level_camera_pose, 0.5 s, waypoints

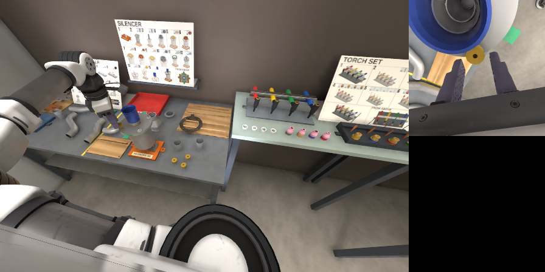R -360 387 415, 0 100 -1, 51 0 -86, 35. Base. Head 11 49. Camera 610, 0 75 66, 100 0 0
R410597354500600499551500414035 B500500500 E500500

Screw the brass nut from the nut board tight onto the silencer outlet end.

R412600355500600499592500461000
